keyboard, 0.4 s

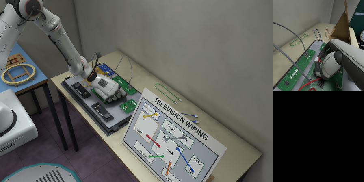R -91 935 1010, 36 85 38, 73 -1 -68, 8, tips 25 45 155, 25 85 156, 9 64 90, -14 60 81, -31 59 73. Base. Camera 967, 0 67 74, 100 0 0

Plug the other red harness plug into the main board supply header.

> a2 r28 s1 k1 q3 l1 x8 thumb 0 3 -1 index 1 -2 -1 ring 0 1 -1 little 0 1 -1
